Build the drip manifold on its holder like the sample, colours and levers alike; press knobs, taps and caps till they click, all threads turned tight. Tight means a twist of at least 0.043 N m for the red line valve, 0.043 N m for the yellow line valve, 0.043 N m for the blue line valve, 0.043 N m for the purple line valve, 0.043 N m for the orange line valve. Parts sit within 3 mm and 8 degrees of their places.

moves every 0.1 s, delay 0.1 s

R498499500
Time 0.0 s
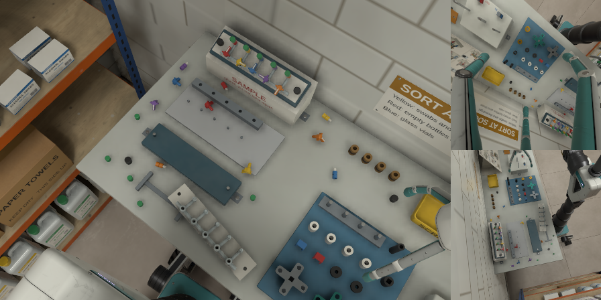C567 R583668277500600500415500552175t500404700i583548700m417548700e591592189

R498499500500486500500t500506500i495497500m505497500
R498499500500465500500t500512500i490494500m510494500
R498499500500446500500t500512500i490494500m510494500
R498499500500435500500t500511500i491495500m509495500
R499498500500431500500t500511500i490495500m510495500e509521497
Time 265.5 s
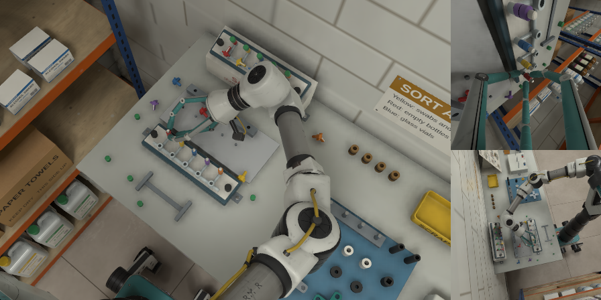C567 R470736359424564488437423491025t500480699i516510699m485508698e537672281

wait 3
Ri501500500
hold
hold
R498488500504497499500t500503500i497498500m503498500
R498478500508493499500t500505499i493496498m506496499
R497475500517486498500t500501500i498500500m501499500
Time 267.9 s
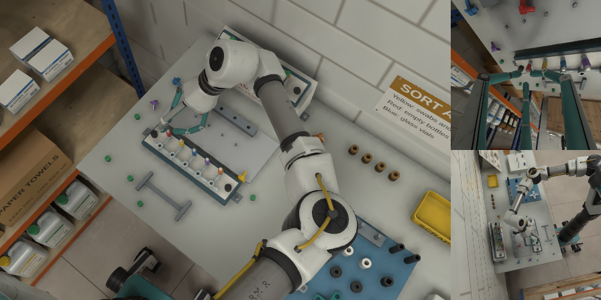C567 R469727359451587492526506404023t500482700i515509699m484509700e540659283

R496497499520463494500
R495497499519462494500
R495498499518462494500
R495498499517461493500
R495498499516461493500
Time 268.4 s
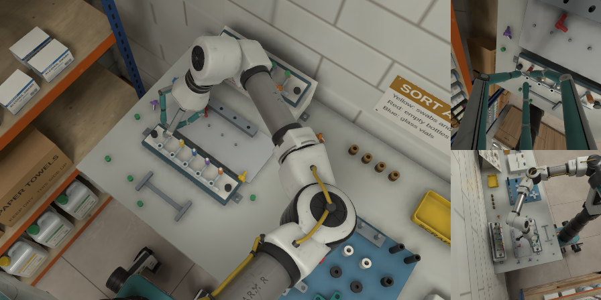C567 R468727359462592494572525435023t500482700i515509699m484509700e539656286

R495498499515461493500
R495498499514460493500
R496498499513460493500
R496499499512460493500
R496499499511459493500
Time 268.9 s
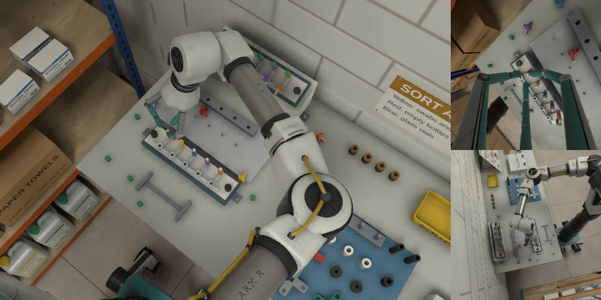C567 R468726359474596496596526490023t500482700i515509699m484509700e537652289

R495500499510459492500
R495500499509459492500
R495500499508459492500
R495501499507459492500
R495502499506458492500
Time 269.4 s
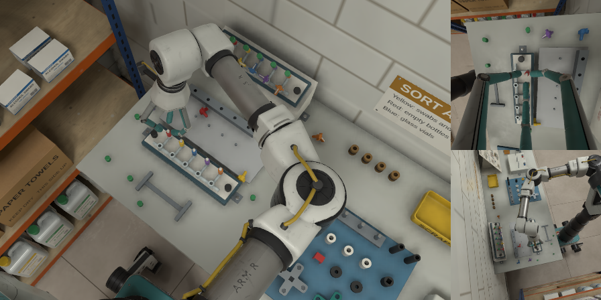C567 R468727359486599498586513549023t500482700i515509699m484509700e533649292

R496503499505458492500
R496505499504458492500
R496508499503461492500
R496515499502472494500
R497519500
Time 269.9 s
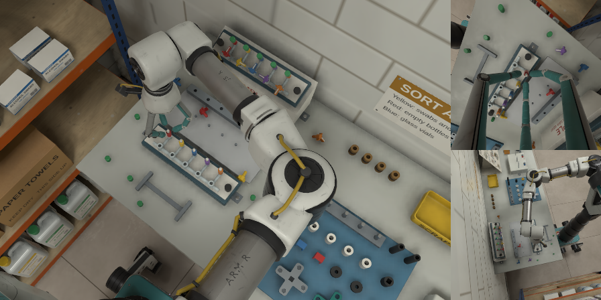C567 R467729359498600500545501589023t500482700i515509699m484509700e530647296

R498517499
hold
hold
hold
hold
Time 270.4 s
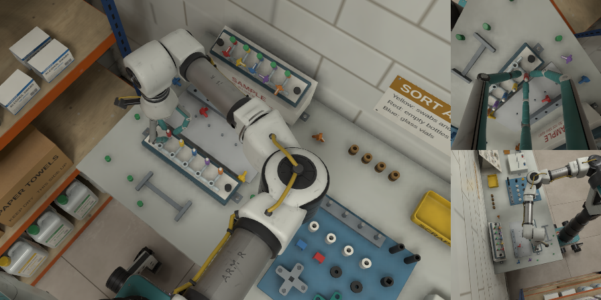C567 R467735359500600500538500593023t500482700i515509699m484509700e529649296

R499499500
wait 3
R499499500t500505500i496498500m504497500
R499500501
Rt500506500i496498500m504497500
Rt500504500i496498500m504498500
R499499500t500506498i494496498m507496498
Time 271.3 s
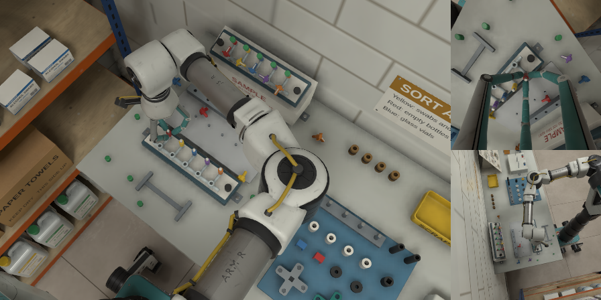C567 R467735359500600500538500593012t500488700i511507699m489506700e529649296

Rt500512495i486492494m515492494
Ri488492494m513493494
Rt500511496i487492495m513492494
Rt500513495i484491493m516490493
Rt500515495i482489492m519489492
R499499500500512500500
R499499500500532500500
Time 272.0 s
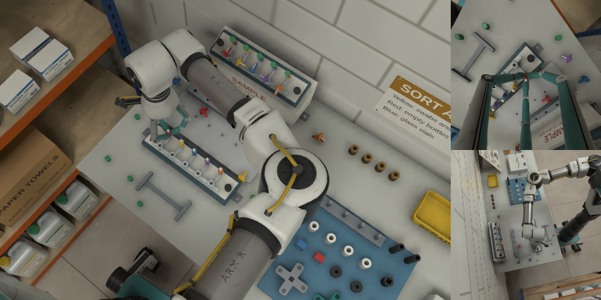C567 R467735359500600500540500591007t500490699i509505698m491505699e529649296

R499499500500551500500i482490492m518490492
R499499500500561500500t500514495i483491493m517490493
R499499500500565500500
R499499500500567500500t500513495i484491493m516490493
R499499500500567500500
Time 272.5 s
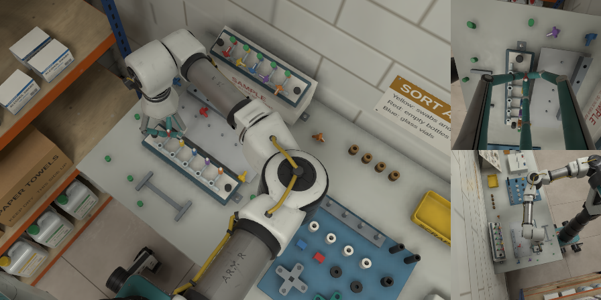C567 R467735359500600500597500524007t500490699i509505698m491505699e529651296

R499499499500567500500i485492494m515491493
R499499499500567500500
R498499499500567500500i484491494m516490493
R498499500500567500500i484491493
R498499500500567500500
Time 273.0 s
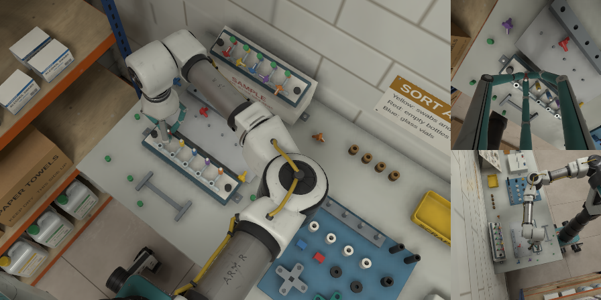C567 R467735359500600500582500442007t500490699i509505699m491505699e529653295

R498499500500567500500
R499499500500567500500
R499499499500567500500e499504500
R499499499500567499500
R498499500500567499500
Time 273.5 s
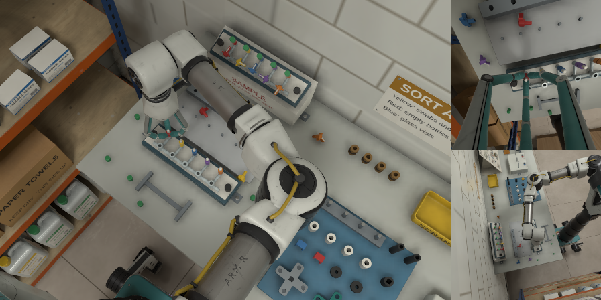C567 R467735359500600500490500400007t500490699i508505699m491505699e529655295

R498499500500567500500
R498499500500567500500
R499499499500567500500
R499499500500567500500
R499499500500567500500
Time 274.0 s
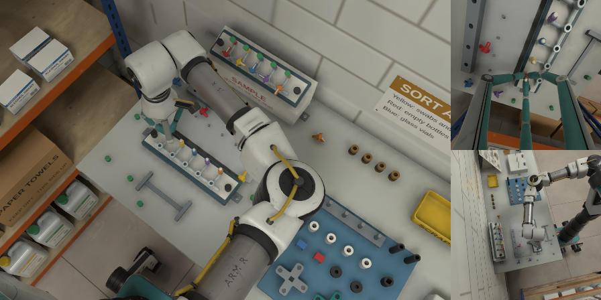C567 R467735359500600500413500451007t500490699i509505699m491505699e528658294

R499499500500567500500
R498499500500567500500
R498499500500567500500t500512496
R498499500500567500500
R499499500500556500500
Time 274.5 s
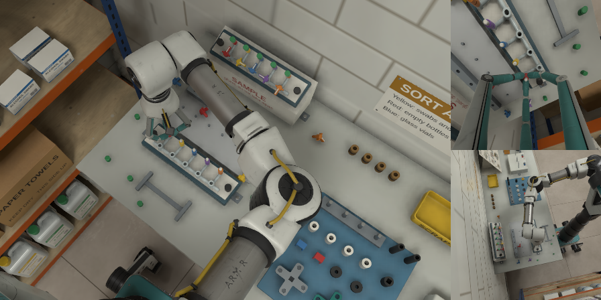C567 R467735359500600500409500542007t500490699i509505699m491505699e528662293

R499499500500536500500
hold
Rt500511496i485492493m514490493
hold
hold
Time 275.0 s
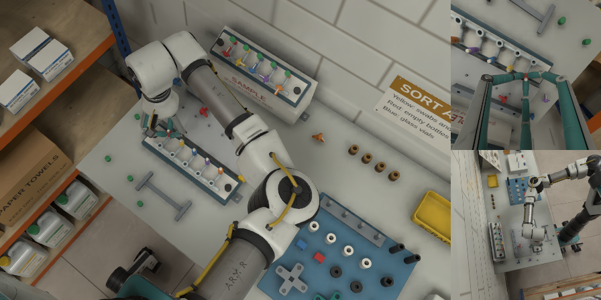C567 R467735359500600500421500561007t500490699i509505699m491505699e527663293

Rt500509497i489494495m511493495
Rt500503499i496498499m504498499
Rt500499500i501500500m499500500
Rt500499500i501501500m499501500
Rt500498500i501501500m498501500
Rt500498500i501501500m498501500
Rt500495500i504502500m495502500
Rt500495500i504503500m496503500
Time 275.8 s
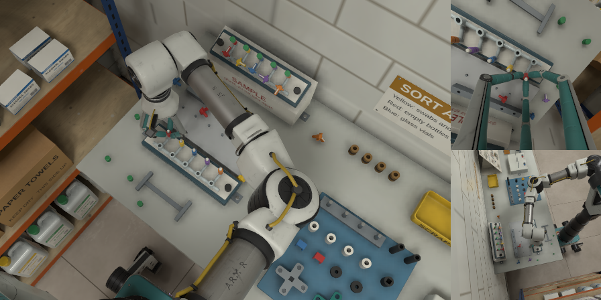C567 R467735359500600500421500561014t500487699i511507699m488506699e527663293

Rm497502500
hold
Ri501500500
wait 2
R498499499500479499500
R498499499500457499500
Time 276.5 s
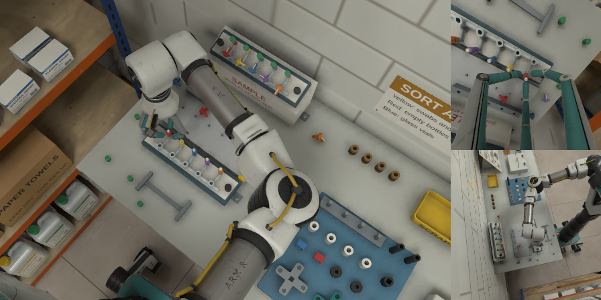C567 R467735359500600500420500561023t500482699i516509699m485509699e527663293

R498499499500440500500
R499499500500435500500
R499499500500433500500
R499499500500433500500
R499499500500432500500
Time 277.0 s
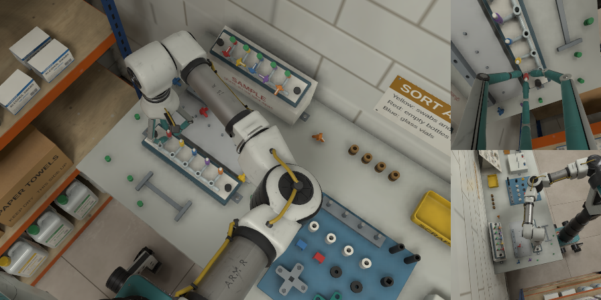C567 R467735359500600500404500472023t500482699i516509699m485509699e528659294

R499499500500432500500
R498499499500432500500
R499499499500432500500
R498499500500432500500
R499499500500433500500
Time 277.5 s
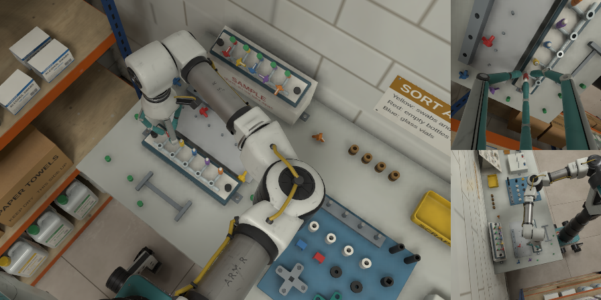C567 R467735359500600500469500405023t500482699i516509699m485509699e529656295

R498500500500433500500
R499499499501432500500
R499499499501432500500
R499499499500432500500
R498499500500432500500
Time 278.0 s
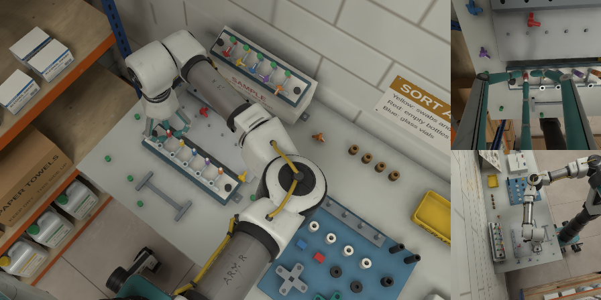C567 R467735359500600500553500415023t500482699i516509699m485509699e529653295

R498499500500432500500
R498499500500432500500
R499499499500433500500
R499499500500433500500
R499499500500433500500
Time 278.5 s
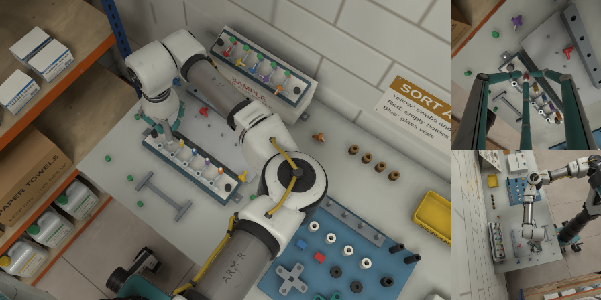C567 R467735359500600500600500495023t500482699i516509699m485509699e529651296

R499499500500432500500
R498499499500432500500
R498499499500432500500
R498499499500432500500
R499499500500432500500
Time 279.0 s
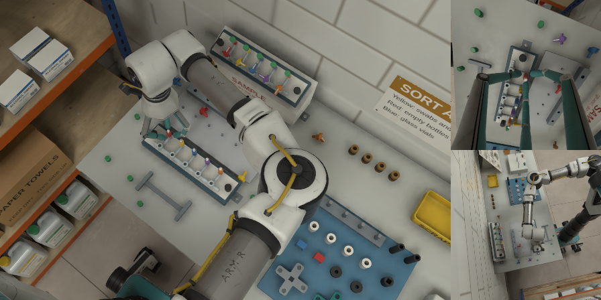C567 R467735359500600500553500585023t500482699i516509699m485509699e529649296

R499499500500432500500
R499499500500433500500
R498499500500436500500
R498499500500454500500
R498499499500474500500
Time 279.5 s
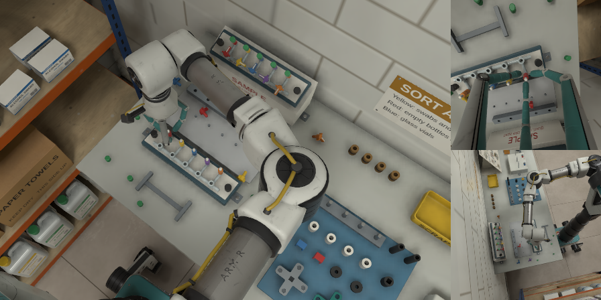C567 R467735359500600500472500596023t500482699i516509699m485509699e529647296

hold
R499499499
hold
hold
hold
hold
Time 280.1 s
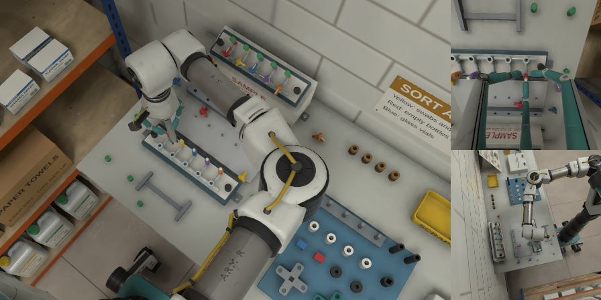C567 R467735359500600500458500591023t500482699i516509699m485509699e529647296

hold
Rt500504500i497498500m504498500
hold
Ri497498500m504498500
Rt500504500i497498500m504498500
Ri497498500
Ri497498500
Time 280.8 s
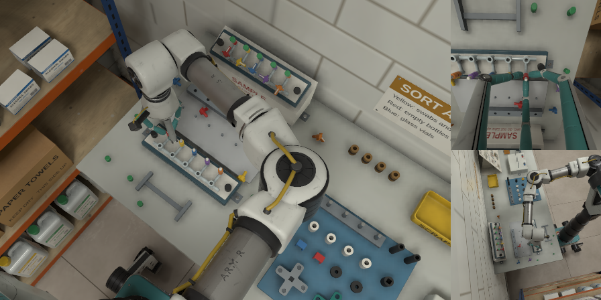C567 R467735359500600500458500591011t500488699i511506699m490506700e529647296

Rt500504498i494497498m506496497
Rt500509496i488493495m513492494
Rt500512495i485491493m517490492
Rt500512496i484491493m517490493
Rt500512496i483491493m517490493
Rt500513495i483490492m518490492
Ri482490492m518489492
Rm519489491
Rt500514495
Ri481489491m520489491
Rm520488491
Rt500515494i480488490m521488490
R498498500500504499500i479488490
R498498500500522499500t500516494m522487489
R498498500500542500500
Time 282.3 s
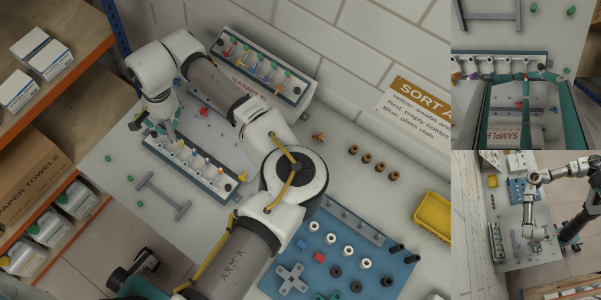C567 R467736359501600500464500593007t500490698i509505698m492505698e528647297

R498498500500558500500i478488490m523486489
R499498500500565500500t500517493i477488489
R498498500500568500500
R498498500500568500500
R498498500501568500500
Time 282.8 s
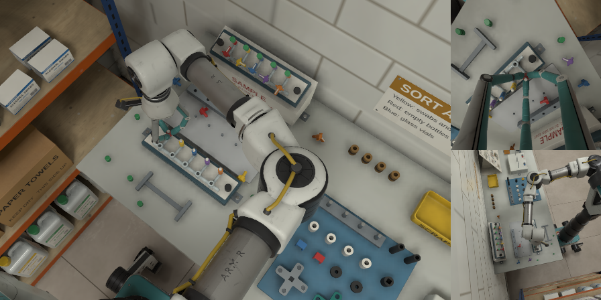C567 R467736359500600499550501587007t500490698i509504698m492505698e529649296

R498498500500568500500
R498498500500568500500
R498498500500569500500
R499498500500569499500
R499498500500568499500
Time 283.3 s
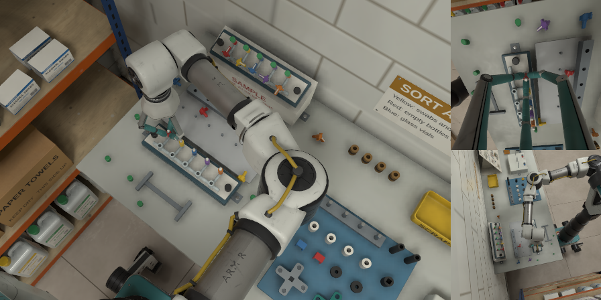C567 R467736359500600500600500508007t500490698i509505698m492505699e529651296

R499498500500568500500
R499498500501568500500
R499498500501569500500
R499498500500569499500
R499498500500568500500
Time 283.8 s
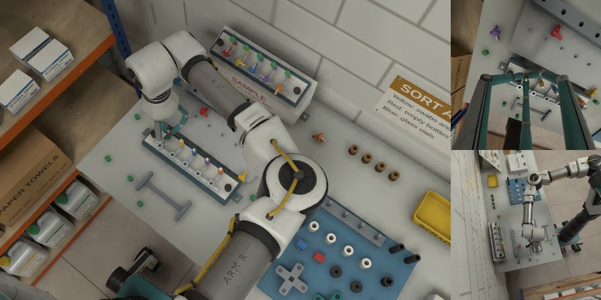C567 R467736359500600500562500422007t500490698i509505698m492505699e529653295

R499498500500568500500t500516494m523485488
R499498500500568500500
R499498500500569500500
R499498500500568499500
R499498500500568499500
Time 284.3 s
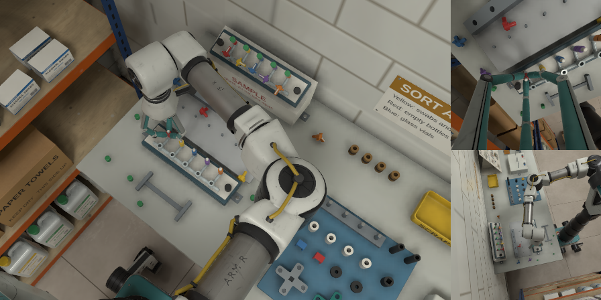C567 R467736359500600500470500405007t500491698i509505698m492505699e529656295

R499498499500568500500
R499498499500569500500
R499498499500569500500i475489488m522483488
R499498499500565500500
R499498499500547500500i473493488m518481489
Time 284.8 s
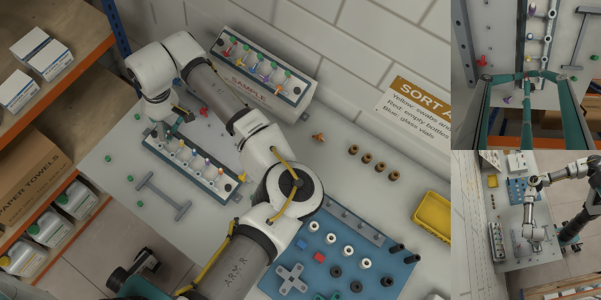C567 R467736359500600500402500478007t500490698i511501698m496508698e528659294

hold
Rt500514495i473498490m513479491
Rt500516494i470498488m515477489
hold
Ri469499488m515476489
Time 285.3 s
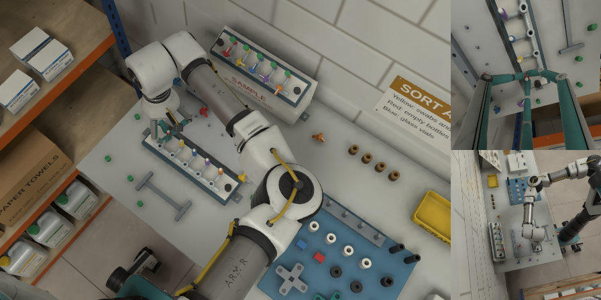C567 R467736359500600500400500492007t500491698i512500698m495507698e528660294

Rt500508497i485497495m509489495
Rt500499500i500499500m501500500
Ri501500500m499501500
Rt500499500i501501500
Rt500499500i501502500m498500500
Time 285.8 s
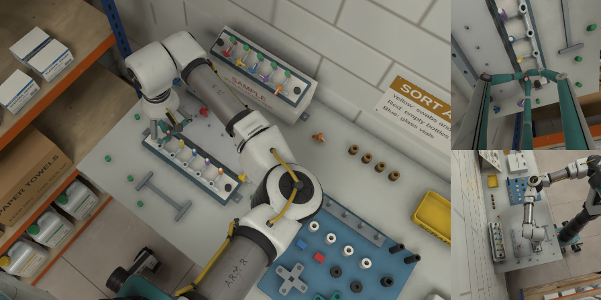C567 R467736359500600500400500492012t500489698i514500699m494509699e528660294

Rt500498500i502502500m498500500
Rt500494500i503505500m492502500
Rt500494501i502506501m492501500
hold
Ri500503501m497499501
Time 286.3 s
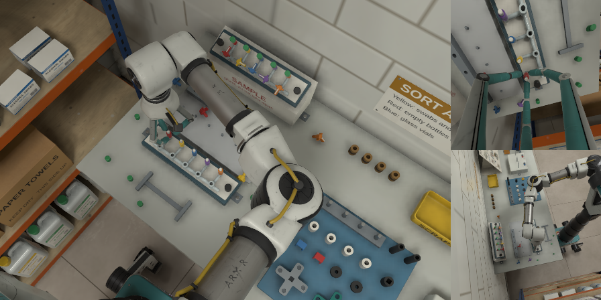C567 R467736359500600500400500492024t500482699i516508700m484510699e528660294

Ri500502500
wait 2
R498484500t500498501i502501500m498501500
R501470500500499500500i502501500
R515464499502490500500t500498500
R531470498505480501500
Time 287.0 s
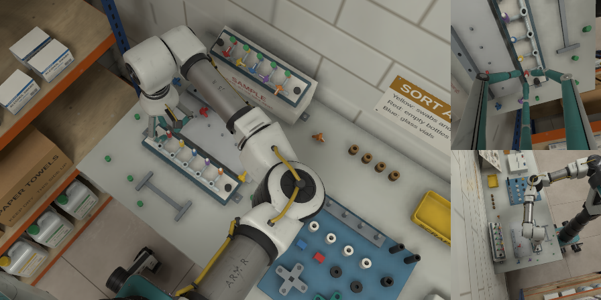C567 R470727359500600502401500487028t500480700i518510699m482511700e530656294

R548482497507470502500
R558494496509464502500
R563501496510461501500
R564504496511460500500
R564504497512460499500
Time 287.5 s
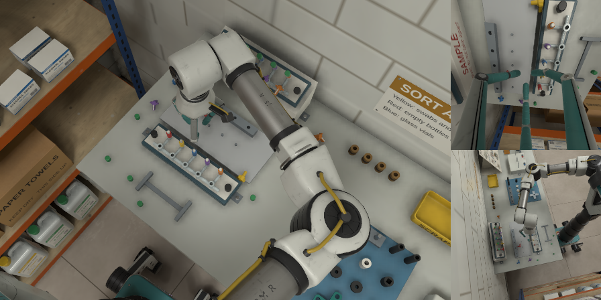C567 R491725359495599512417502444029t500479699i518510699m482511700e547654277

R564505497512460498500
R564505497513460497500
R565505497514460496500
R565505497514460494500
R566504497515461493500
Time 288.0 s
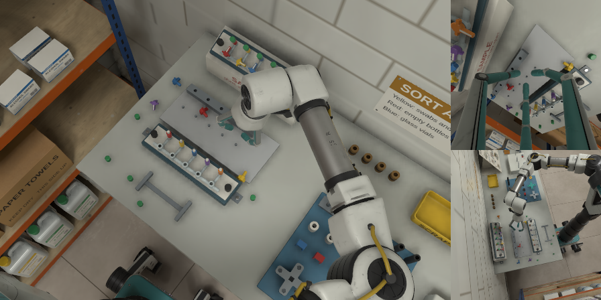C567 R518728359487596525460518410029t500479699i518510699m482511700e558656258

R565505497515461492500
R565506496516462491500
R565507497517462490500
R564510496517463489500
R563513497517464489500
